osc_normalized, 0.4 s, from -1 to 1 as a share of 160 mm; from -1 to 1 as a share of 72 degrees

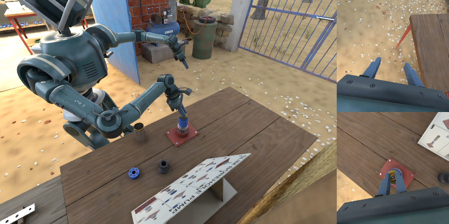R 575 -56 169, 45 0 -89, 1 -100 0, 15. L 531 440 197, 47 20 -86, 40 -91 1, 64. Base. Camera 603 -638 725, -14 71 -69, 98 18 -1

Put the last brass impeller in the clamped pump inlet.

[-0.002, -0.001, -0.091, 0.000, 0.000, 0.000, 0.85, 0.000, 0.000, 0.000, 0.000, 0.000, 0.000, -0.16, 0.000, 0.000, 0.000]
